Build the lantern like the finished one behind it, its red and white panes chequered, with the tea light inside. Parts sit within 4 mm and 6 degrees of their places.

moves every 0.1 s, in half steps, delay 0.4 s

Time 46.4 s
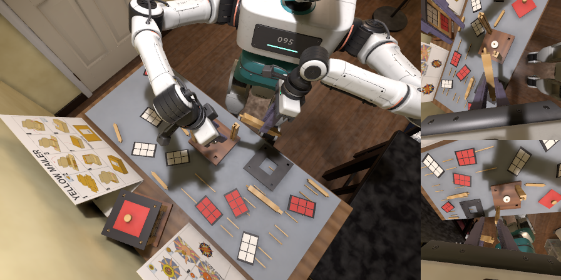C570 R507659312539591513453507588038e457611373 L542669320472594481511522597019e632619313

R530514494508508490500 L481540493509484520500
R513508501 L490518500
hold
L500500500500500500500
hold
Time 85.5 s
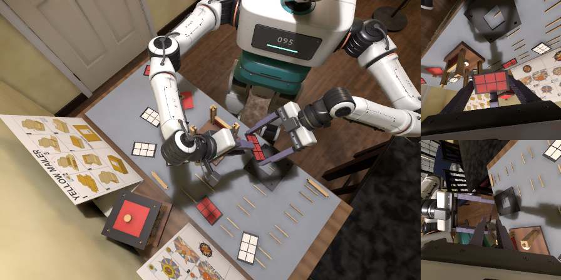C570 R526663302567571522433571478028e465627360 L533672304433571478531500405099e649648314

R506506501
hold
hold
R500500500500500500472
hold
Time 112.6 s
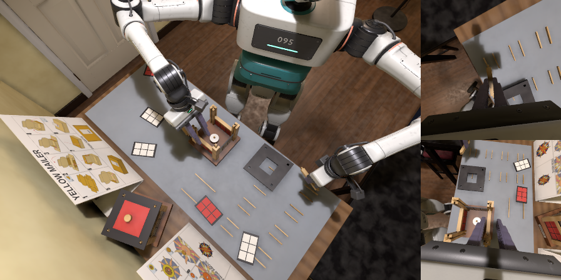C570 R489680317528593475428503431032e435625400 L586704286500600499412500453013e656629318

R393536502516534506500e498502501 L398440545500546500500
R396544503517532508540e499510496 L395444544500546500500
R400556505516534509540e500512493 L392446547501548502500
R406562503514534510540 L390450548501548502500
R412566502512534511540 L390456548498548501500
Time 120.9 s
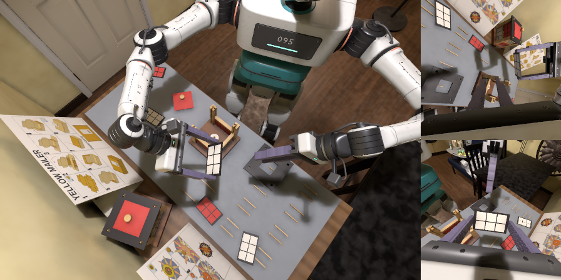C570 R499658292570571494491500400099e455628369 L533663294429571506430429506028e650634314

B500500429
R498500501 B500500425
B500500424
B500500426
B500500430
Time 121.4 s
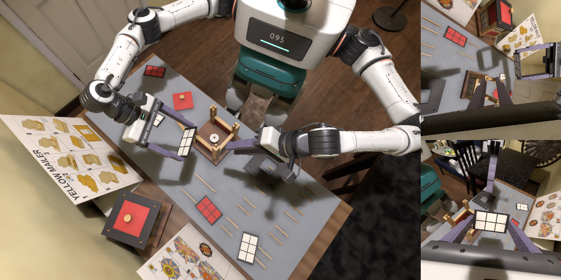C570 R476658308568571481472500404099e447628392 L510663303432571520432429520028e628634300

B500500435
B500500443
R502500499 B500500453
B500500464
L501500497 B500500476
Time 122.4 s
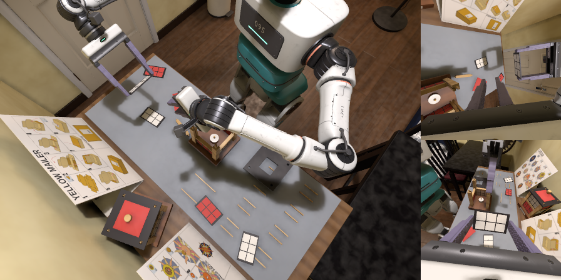C570 R438658358553571453434500425099e448629446 L466663339447571547447429547028e572634286

R508486497500506500500 L498500501500506500500
R519474489500512500500 L497500499500512500500
R543490478501518502500 L496500498499518498500
R568516469501524502500 L493500497499524498500
R581542462500530500500 L492500498500530500500
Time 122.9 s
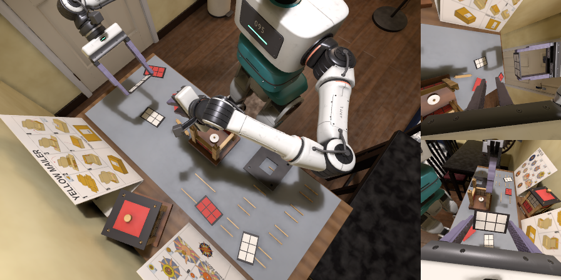C570 R438658358553571453434500425099e448628446 L466663339447571547447429547028e572634286

R580562458499534498500 L492500498500534500500
R563564465498528497500 L494500499500528500500
R536550475496518498500 L497500499501520502500
R515532487499510498500 L498500501501510502500
hold
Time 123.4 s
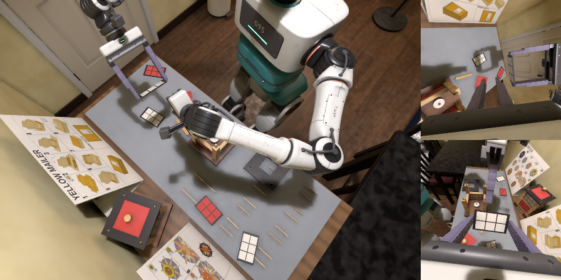C570 R451660351542572445420500440099e447628458 L465663339458571556457430557028e565636288

R500502500500502500500 L500500500500500500500
hold
hold
L499500498
hold
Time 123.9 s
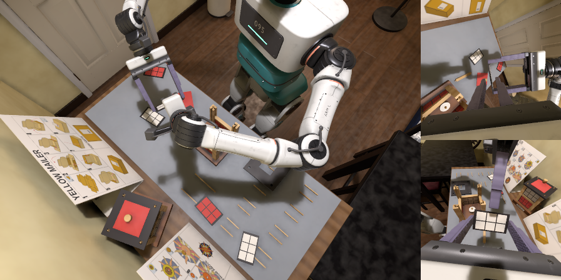C570 R461671345534571438412500453099e447632462 L464663339467570563467429562028e558637290

L498502501
L496508508
L493518514
L490528524
L486532529
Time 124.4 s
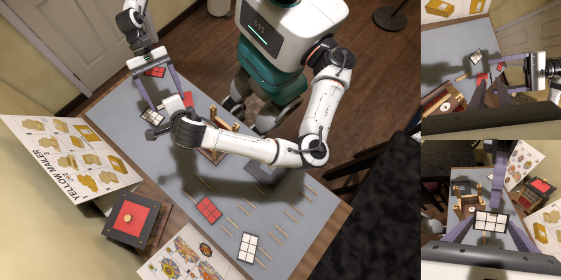C570 R461671346533571438412500453099e447632462 L464663339467570563467429562028e558637290

L488524522
L493514512
hold
hold
L500500500500500500472
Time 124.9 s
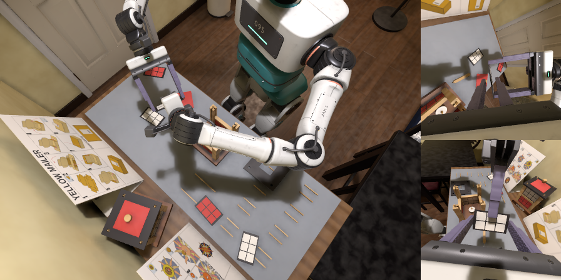C570 R461671346533571438412500453099e447632462 L462668343467571563467429562028e556639291

hold
hold
hold
hold
hold
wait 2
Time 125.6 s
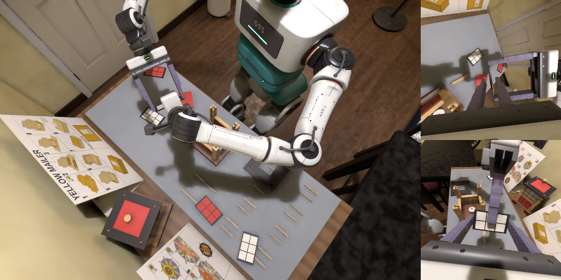C570 R461671346533571438412500453099e447632462 L461670345467570563467429562017e556640291

R500498500500500500514
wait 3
R500500500
L500498500
R498500501 L502496499498502501500
R493490512506504498500 L504494492492506503500
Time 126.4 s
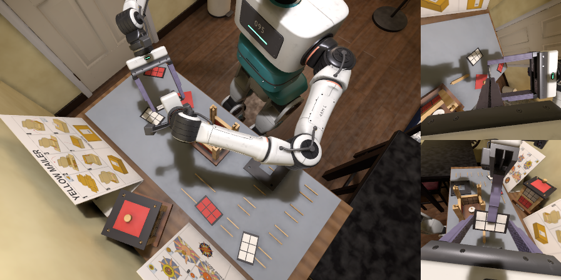C570 R461671345533571438412500453113e447631462 L461670345467571563467429562003e556640291

R484482526512510497500e503474505 L510490483485514506500
R461482543527522494500e507458507 L525482473470526508500
R443496555540532492500e509454499 L538478463457538512500
R435534546546540493500 L547480456452546511500
R435572529547544495500 L552484453452550508500
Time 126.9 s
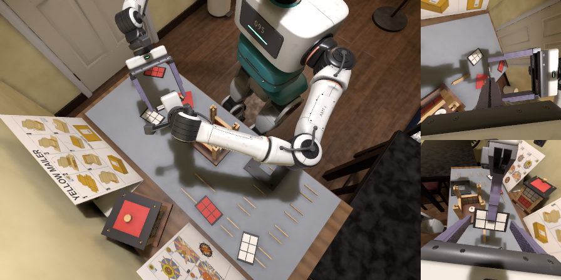C570 R460669347532572439411502455113e447629463 L462669343468573561470431566003e555638292

R440592514545546496500 L554488451455552504500
R448598506543548500500 L558492454457554500500
R456600503542550505500 L561498454457556497500
R461600500542550508500 L560504457461556495500
R466596496537550511500 L555514460463554491500
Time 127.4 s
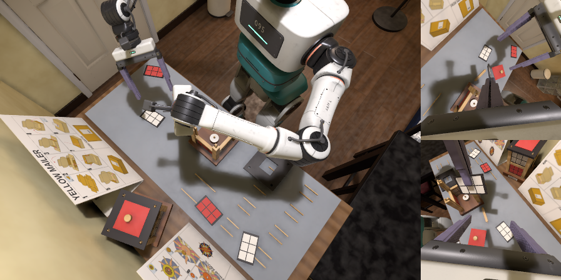C570 R446675358522588458403518487113e448622459 L472664334478588541503458591003e556629292

R473588496532546512500 L547524466467550491500e513476501
R483566500522534512500e521516438 L529524478477538491500e509472503
R491542501513520508500 L514518488486524493500
R496516501505508504500 L505510497
R498506501501502502500 L500504500499502498500
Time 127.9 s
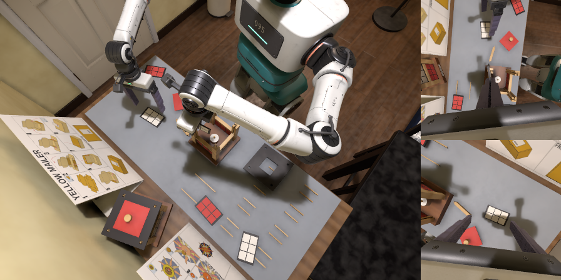C570 R434702358506599489408510539113e451625437 L487665322494599512551493586003e559623292

hold
hold
hold
R500506500 L500506500
R502516499 L501510502
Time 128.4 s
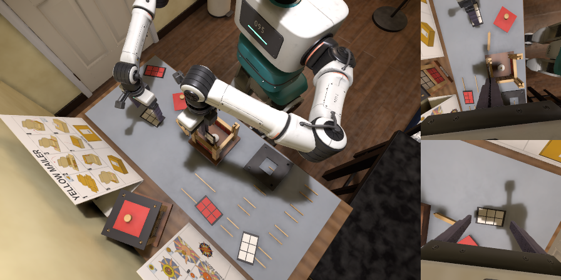C570 R431712358500600500417500555113e454628428 L492669318500600500567500575003e560620293

R502530499 L501518502
R502538499 L500524500
R500540500 L500524500
R500536500 L500520500
R500524500 L500514500
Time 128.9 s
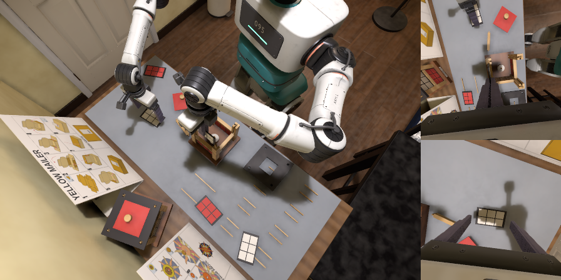C570 R432714358500600500416500555113e454629428 L492670319500600500567500575003e560620292

R500512500 L500508500
hold
hold
hold
R500502500500500500477 L500516500
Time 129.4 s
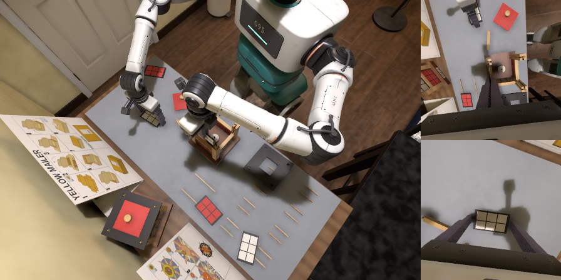C570 R432723358500600500416500555113e454634427 L492676319500600500567500575003e560623292

L500534500
L500554500
L499562498
L500550500
L500528500500502500521
L500512500
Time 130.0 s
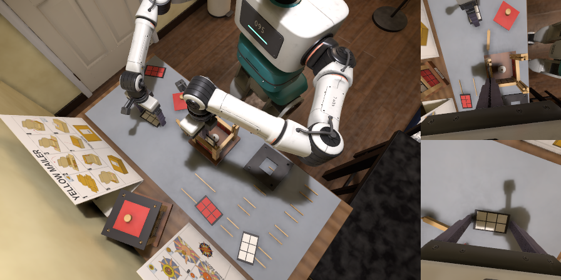C570 R432723358500600500416500555108e454634427 L492679319500600500567500575003e560625291

hold
hold
hold
hold
hold
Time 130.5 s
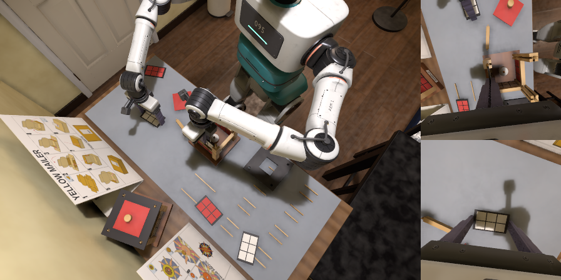C570 R432723358500600500416500555099e454634427 L492690319500600500567500574003e561630290

hold
R502486499496496501500 L500480500
R507462496489488498500 L496458501503496501500
R520428491474476498500 L487436509518480502500
R536402485463466499500 L471426517533462502500
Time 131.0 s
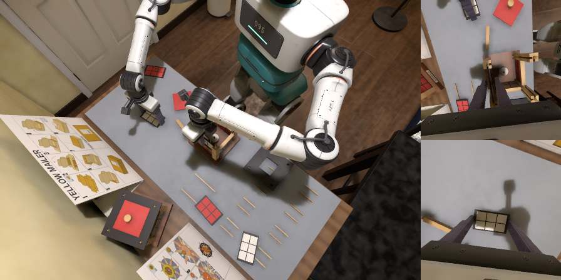C570 R432723358500600500416500555099e454634427 L492690319500600500567500574024e561630290

R550388481455462501500 L452426525545452499500
R556384479453460502500e488466597 L435434532552448494500
R560384479453458505500e494476588 L425444536553446489500
R565386475451460509500e498488583 L421452541552448484504
R569392473451464514500 L422464548551452480500
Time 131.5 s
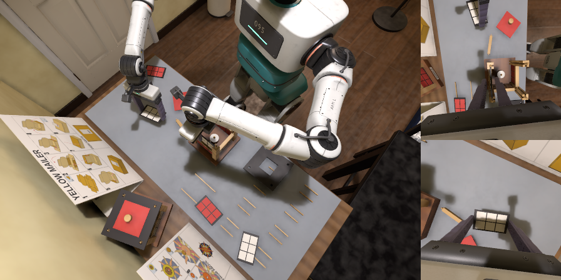C570 R436709356501598482409508540099e450626440 L489678320498599513556490583024e560626291

R566404472455468516500 L427478549549458479500
R551442475466476511500 L449494539536468485500
R533478478478486507500 L475506527522480490500
R517498486489494502500 L490506514511490495500
hold
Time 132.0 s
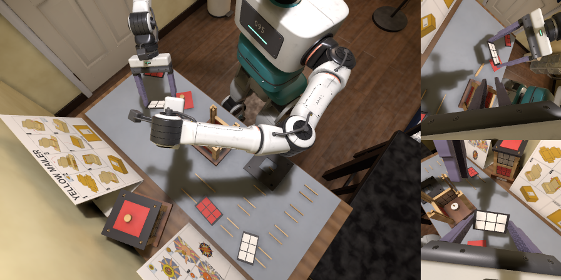C570 R453678350507582443400508499099e449620464 L469663331494582556509444583024e545628299

R500500500
hold
hold
hold
L500508507
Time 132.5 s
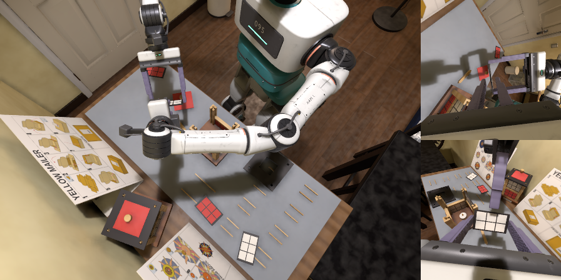C570 R461671345510571430401500486099e449622468 L462663338490570570490429570028e541632302

L498518516
L497526524
L496530529
L497524524
L499514513
hold
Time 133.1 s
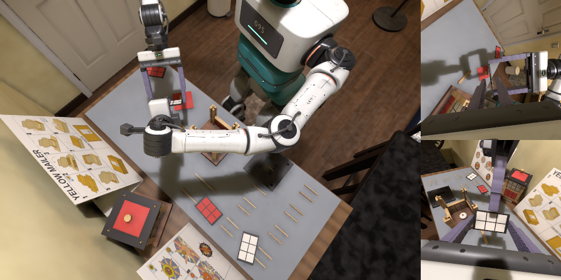C570 R461671345510571430401500486099e449622468 L462665339490571570490429570028e541633302

hold
L500500500499502498472
hold
L500500500500500500500
L500500500
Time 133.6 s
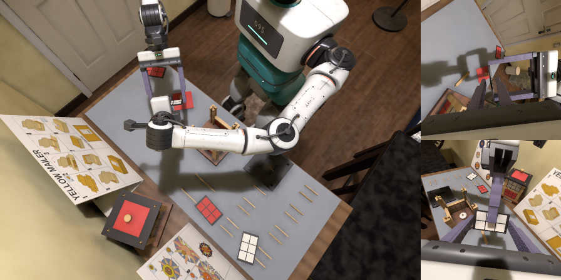C570 R461671345510571430401500486099e449622468 L461670344490571570490429570028e542636301

hold
hold
hold
hold
R500498500500498500514 L500500500500500500500
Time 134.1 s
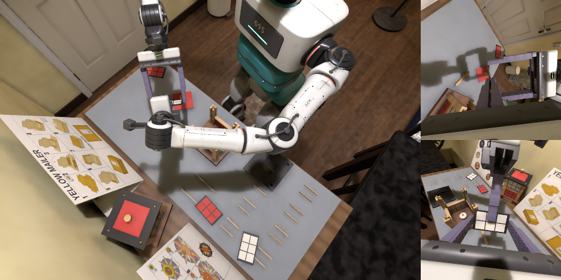C570 R461671345510571430401500486099e449622467 L461669345491571570491429570003e541636301

hold
R500500500500500500500
hold
L500500500
hold
R498496508 L501498497498498497500
R494488523504502499500 L503492491494494494500
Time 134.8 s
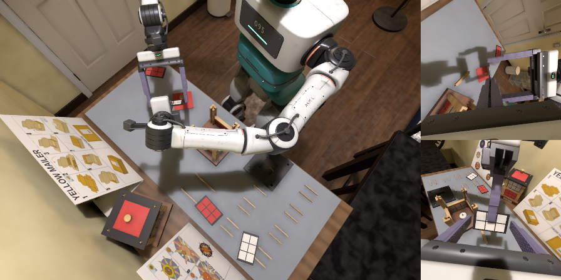C570 R461670345510571430401500486113e449622467 L461670344491571570490429570003e541636301

R483494550513504498500 L513484484485488488500
R469512583522506497500 L529478478476482482500
R458532606529508497500e511496553 L540478478468478478500
R452546612534510496500e512496550 L549480484465474477500e531442489
R450554611535512498500 L555484489465472477500e535442491
R450560611535512498500 L559490494465470480500e534446494
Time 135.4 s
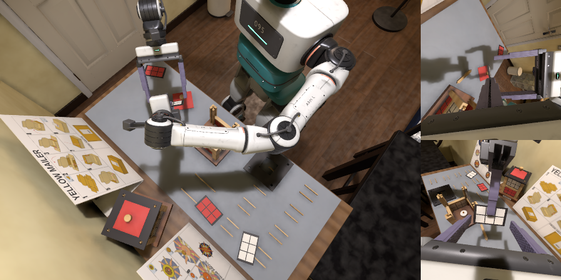C570 R459669351509574433401501488113e449621471 L462668342491575566484434573003e542633301

R450564608535512498500 L559498499465468480500e532450498
R449566607534512501500 L559502499464468483500
R451570606534514501500 L557510498466468485500
R451572603534514501500 L550520500466468489500
R453574599534514504500 L536524500471474493500
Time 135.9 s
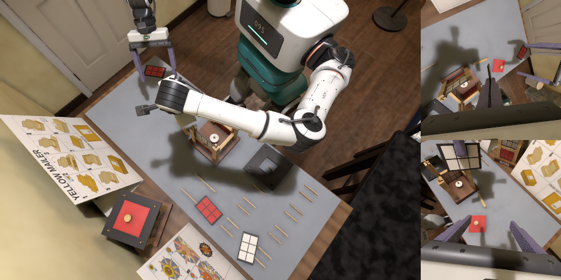C570 R447681380506590456400506499113e452622484 L476663338494593537454465581003e551619298

R456574592532512505500 L519522499479482495500
R466566571527510504500e497508495 L509516499491488497500
R479552543518508502500e495502489
R489530519511504502500 L499500498500500500500
R497512507
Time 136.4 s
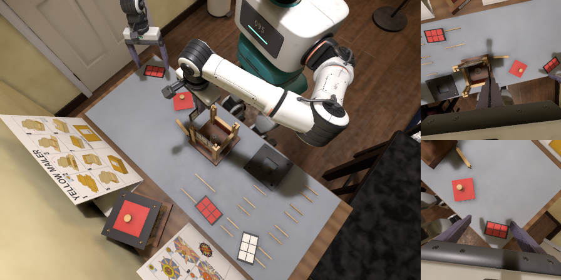C570 R434700408502599485401504513113e454626490 L490667338499600505429496570003e556608299

hold
hold
hold
hold
hold
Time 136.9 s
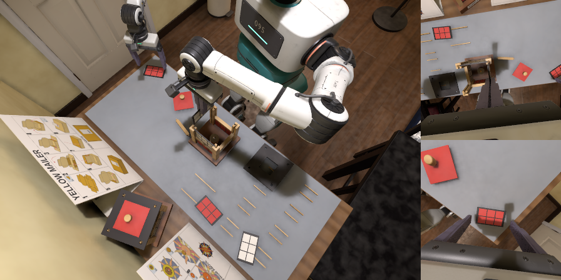C570 R429712420500600500402500519113e453628489 L490669338500600500426500567003e555607300

R502508499 L501506502
R502516499 L501510502
R502530499 L500518500
R500538500 L500524500
R501540502 L502526499
R500534500 L502520499
R500524500 L500512500
